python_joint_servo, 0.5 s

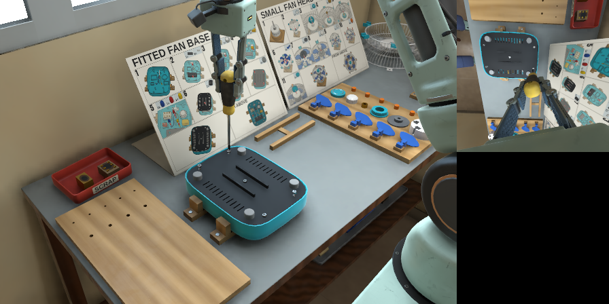R joints 13 35 -2 81 1 65 -120, 576 -142 1025, 0 0 -100, 97 25 0, 31. Torso joints 372. Base. Camera -25 461 1469, 57 -57 -59, -71 -70 -1
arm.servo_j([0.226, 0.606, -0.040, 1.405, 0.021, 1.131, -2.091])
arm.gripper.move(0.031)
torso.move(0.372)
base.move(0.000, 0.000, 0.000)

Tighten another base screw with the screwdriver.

arm.servo_j([0.271, 0.618, 0.031, 1.408, -0.024, 1.114, -2.371])
arm.gripper.move(0.022)
